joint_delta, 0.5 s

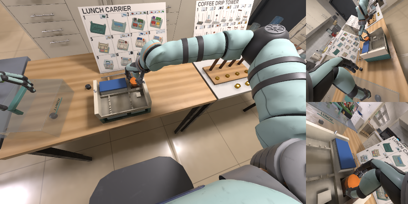R joints 94 56 -85 111 74 -58 68, 537 -58 100, 0 1 -100, 81 59 1, 37, tips 13 11 104, 18 60 106, 4 62 105. L joints 136 106 -123 124 126 -50 -1, 449 283 213, 0 0 -100, -67 74 0, 61, tips 13 -3 104, 18 -76 105, 3 -76 106. Torso joints 170. Base. Camera 181 -21 508, 47 -19 -86, -28 -96 6

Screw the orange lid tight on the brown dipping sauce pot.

R489495497497484502505483t505542484i500472489m501485496 L499497500498501502499499t500500500i500500500m500500500 B500500500
